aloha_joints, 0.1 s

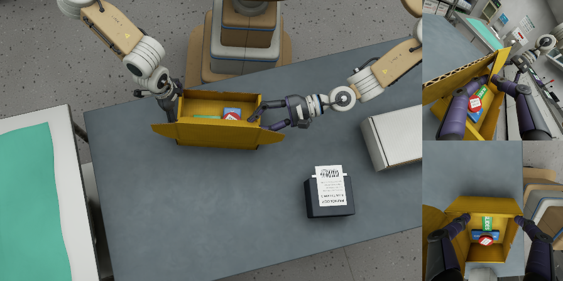R joints 102 31 -111 93 -63 14 -26, 420 -200 95, -1 21 -98, -100 -1 1, 82, tips 0 -50 146, 0 49 146. L joints 79 35 -110 90 12 18 -147, 477 9 183, 25 -95 -20, -61 -31 73, 0, tips 0 3 144, 0 -10 146. Torso joints 514. Base. Camera 807 -81 1280, -24 -2 -97, -6 100 0
[1.370, 0.614, -1.925, 1.579, 0.210, 0.308, -2.570, 0.00, 0.000, 0.003, 0.144, 0.000, -0.010, 0.146, 1.773, 0.539, -1.944, 1.629, -1.096, 0.245, -0.461, 0.65, 0.000, -0.050, 0.146, 0.000, 0.049, 0.146, 0.514, 0.000, 0.000, 0.000]

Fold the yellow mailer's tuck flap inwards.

[1.367, 0.609, -1.931, 1.570, 0.207, 0.303, -2.585, 0.00, 0.000, -0.016, 0.134, 0.000, 0.019, 0.128, 1.757, 0.539, -1.950, 1.629, -1.084, 0.225, -0.462, 0.66, 0.000, -0.052, 0.146, 0.000, 0.048, 0.148, 0.514, 0.000, 0.000, 0.000]
